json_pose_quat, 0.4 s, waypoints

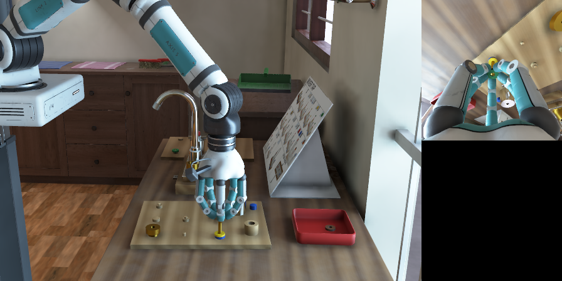R 617 -249 876, 0 0 -100, -3 100 0, 19, tips 0 -16 147, 17 -5 147, 11 15 146, -10 15 147, -15 -4 147. Base. Camera 678 -1242 1352, -8 95 -30, 100 8 0
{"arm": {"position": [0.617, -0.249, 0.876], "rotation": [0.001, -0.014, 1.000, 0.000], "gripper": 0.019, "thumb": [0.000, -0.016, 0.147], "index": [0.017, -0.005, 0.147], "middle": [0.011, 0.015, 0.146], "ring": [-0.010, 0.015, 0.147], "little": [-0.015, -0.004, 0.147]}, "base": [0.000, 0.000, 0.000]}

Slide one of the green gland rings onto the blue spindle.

{"arm": {"position": [0.617, -0.249, 0.839], "gripper": 0.004, "thumb": [0.000, -0.011, 0.144], "index": [0.011, -0.002, 0.144], "middle": [0.009, 0.010, 0.144], "ring": [-0.005, 0.007, 0.143], "little": [-0.008, -0.002, 0.143]}}
